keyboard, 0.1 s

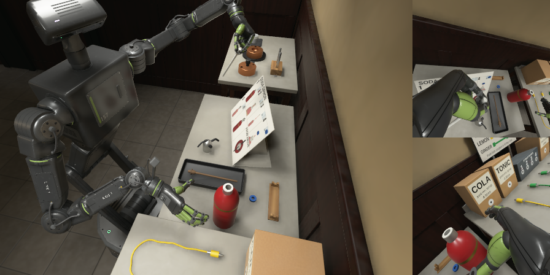R -15 743 419, 86 42 30, 34 -1 -94, 96, tips 15 -27 114, 21 121 115, 4 121 116, -12 122 112, -29 118 91. L 143 470 949, -35 58 -73, -92 -37 14, 1, tips 15 -35 124, 16 -56 125, 7 -45 62, -11 -43 56, -22 -41 51. Base. Camera 966, 1 72 69, 100 -1 0

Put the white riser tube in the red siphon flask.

L> x1
